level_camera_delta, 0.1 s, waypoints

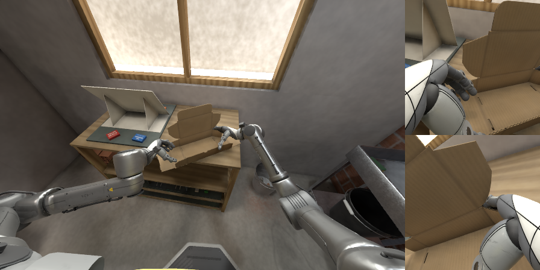R 58 561 531, -86 43 -27, -21 19 96, 104, tips 6 -35 118, 25 132 121, 7 133 121, -11 136 115. L -140 512 394, 59 77 22, 35 0 -94, 63, tips 12 -11 134, 25 -90 135, 7 -90 135, -12 -91 132. Base. Head 3 45. Camera 1395, 0 71 71, 100 0 0

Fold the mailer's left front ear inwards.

R498506499503500501500t500508505i500499501m500498501r500500500 L499501500499500500500t500500500i500500500m500500500r500500500 B500500500 E498500
